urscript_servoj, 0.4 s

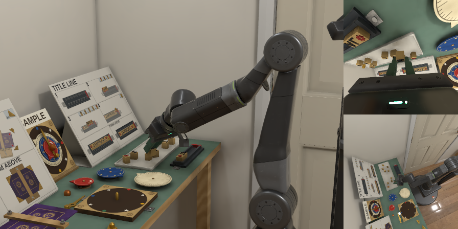R joints 8 5 114 -34 26 48, 474 -170 63, 57 -33 -75, 50 87 0, 21. Torso joints 204. Base. Camera -9 1354 584, 25 -94 -25, -97 -26 0
servoj([0.1428, 0.0891, 1.9831, -0.5933, 0.4581, 0.8362])
rq_move(207)
set_torso([0.204])
set_base([0.000, 0.000, 0.0000])

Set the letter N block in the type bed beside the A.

servoj([0.1292, 0.0741, 1.9856, -0.7908, 0.6723, 1.2721])
rq_move(255)
set_base([0.000, 0.000, 0.0001])
